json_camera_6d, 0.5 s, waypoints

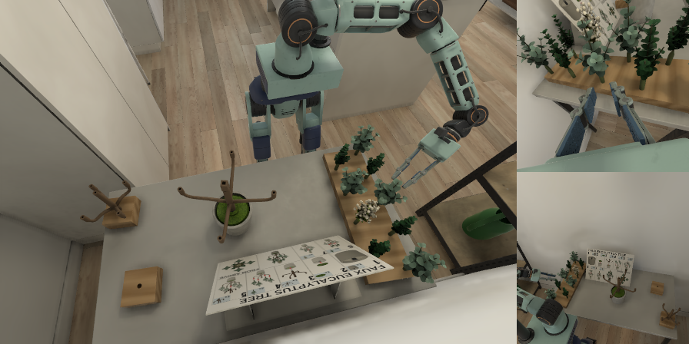R 496 24 829, -66 73 19, -62 -67 41, 31. Base. Camera 843, -3 -51 -86
{"arm": {"position": [0.496, 0.024, 0.829], "rotation": [-0.428, -0.155, -0.890, -0.618, -0.668, 0.414], "gripper": 0.031}, "base": [0.000, 0.000, 0.000]}

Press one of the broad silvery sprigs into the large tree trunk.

{"arm": {"position": [0.430, 0.099, 0.843], "rotation": [-0.422, -0.175, -0.890, -0.616, -0.665, 0.423], "gripper": 0.031}, "base": [0.000, 0.000, 0.000]}
